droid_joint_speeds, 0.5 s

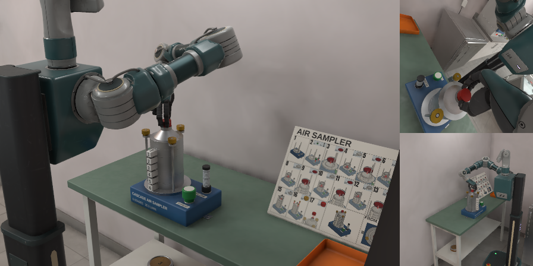R joints 108 20 -110 94 -47 102 46, 416 -39 290, 0 0 -100, -92 -38 0, 26, tips 15 26 124, 24 66 125, 6 67 125, -10 43 56, -22 42 51. Torso joints 722. Base. Camera -692 -896 772, 78 51 -35, 55 -84 -1

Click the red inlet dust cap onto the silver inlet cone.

[0.01, 0.00, 0.01, -0.01, 0.01, 0.02, 0.00, 0.89, 0.001, 0.011, -0.005, 0.000, -0.003, -0.001, -0.001, -0.005, -0.001, 0.000, 0.000, 0.000, 0.000, 0.000, 0.000, -0.001, 0.000, 0.000, 0.000]
